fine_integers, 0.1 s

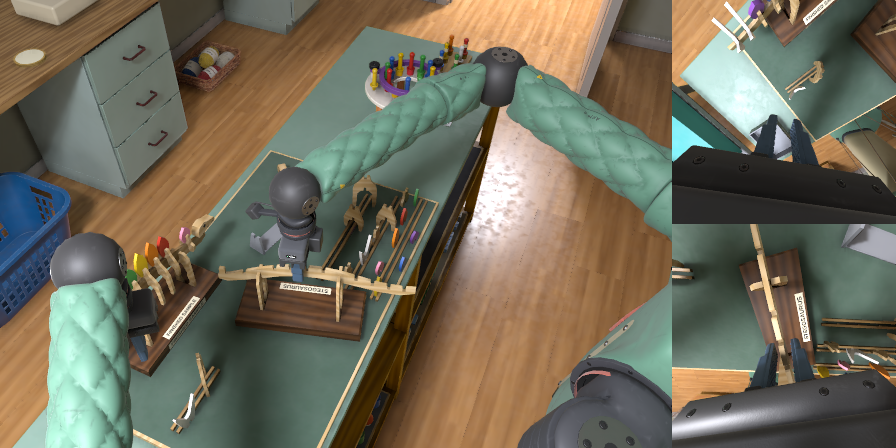R 659 217 153, 0 1 -100, 63 -78 0, 20. L 627 565 276, 0 0 -100, -46 -89 0, 20. Camera 77 653 1069, 50 -46 -73, -67 -74 0
65851,21731,15304,-29574,-10413,-105,2009,62736,56525,27585,30489,-7447,-63,2020

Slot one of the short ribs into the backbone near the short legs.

65822,21819,15838,-29572,-10415,-125,2009,62728,56554,27563,30481,-7446,-60,2020
